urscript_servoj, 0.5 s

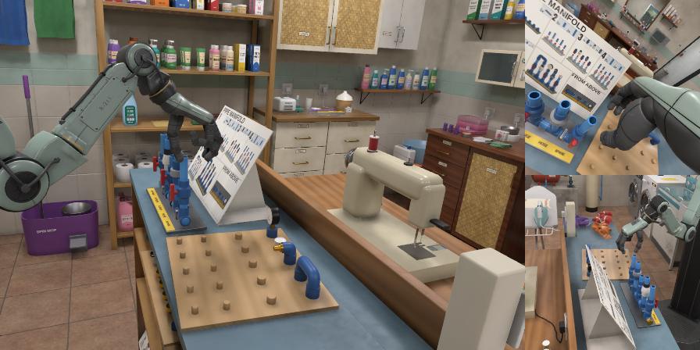R joints 11 16 118 -16 -97 20, 613 -141 215, 5 -1 -100, 79 -61 4, 49, tips 19 22 148, 31 90 150, 8 90 150, -13 48 80. Torso joints 754. Camera -170 -747 500, 84 44 -32, 48 -88 6
servoj([0.1916, 0.2833, 2.0603, -0.2752, -1.7007, 0.3514])
rq_move(147)
set_thumb([0.019, 0.022, 0.148])
set_index([0.031, 0.090, 0.150])
set_middle([0.008, 0.090, 0.150])
set_ring([-0.013, 0.048, 0.080])
set_torso([0.754])

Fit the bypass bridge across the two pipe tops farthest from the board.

servoj([0.4589, 0.2670, 1.9643, -0.1326, -1.5589, 0.1968])
rq_move(148)
set_thumb([0.019, 0.021, 0.148])
